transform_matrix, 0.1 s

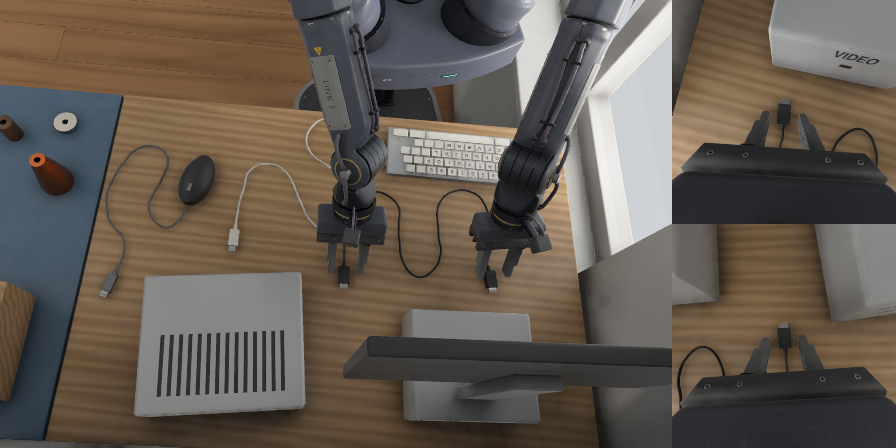R 575 -234 810, 46 -8 -88, -17 -98 0, 40. L 618 29 811, 47 -3 -88, -6 -100 0, 40. Camera 821 -360 1691, -34 13 -93, 15 99 8
right matrix: 0.870 -0.173 0.461 0.575 -0.153 -0.985 -0.080 -0.234 0.468 -0.001 -0.884 0.810; gripper: 0.040
left matrix: 0.883 -0.063 0.466 0.618 -0.055 -0.998 -0.031 0.029 0.467 0.002 -0.884 0.811; gripper: 0.040

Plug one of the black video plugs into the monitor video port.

right matrix: 0.869 -0.180 0.460 0.579 -0.160 -0.984 -0.083 -0.235 0.468 -0.002 -0.884 0.795
left matrix: 0.882 -0.079 0.465 0.622 -0.069 -0.997 -0.039 0.029 0.467 0.002 -0.884 0.795
